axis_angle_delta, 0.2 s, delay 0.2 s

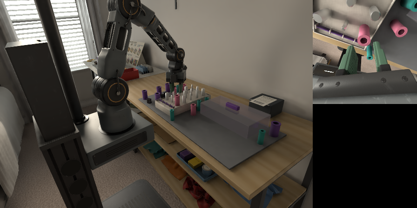R 433 32 145, 0 1 -100, 53 -85 -1, 35. Base. Camera -175 -673 510, 50 75 -43, 81 -59 -8

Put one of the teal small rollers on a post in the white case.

position: -5.4 -3.4 -2.8; rotation: -0.52 0.48 -0.71 0.7
base: 0.0 0.0 0.0
